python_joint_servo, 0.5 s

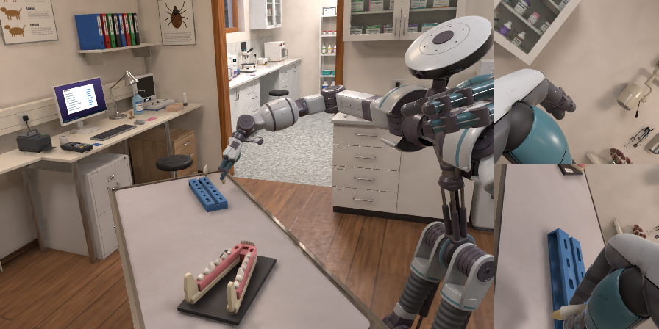R joints 88 88 -87 91 128 -41 -89, 640 -617 79, 44 -11 -89, 46 88 11, 0, tips 22 42 153, 24 71 155, 8 54 81. L joints 47 57 32 123 45 -85 90, 548 583 599, 91 -35 -22, -38 -91 -17, 119, tips 21 14 152, 30 -130 154, 6 -130 154. Torso joints 546. Base. Camera 939 1098 740, -22 -92 -33, -97 25 -5
right.servo_j([1.535, 1.541, -1.516, 1.587, 2.238, -0.717, -1.547])
right.gripper.move(0.000)
right.move_thumb(0.022, 0.042, 0.153)
right.move_index(0.024, 0.071, 0.155)
right.move_middle(0.008, 0.054, 0.081)
left.servo_j([0.812, 0.994, 0.554, 2.143, 0.778, -1.490, 1.562])
left.gripper.move(0.119)
left.move_thumb(0.021, 0.014, 0.152)
left.move_index(0.030, -0.130, 0.154)
left.move_middle(0.006, -0.130, 0.154)
torso.move(0.546)
base.move(0.000, 0.000, 0.000)

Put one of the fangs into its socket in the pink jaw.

right.servo_j([1.542, 1.544, -1.506, 1.594, 2.225, -0.729, -1.527])
right.move_thumb(0.022, 0.052, 0.151)
right.move_index(0.026, 0.061, 0.152)
right.move_middle(0.008, 0.055, 0.079)
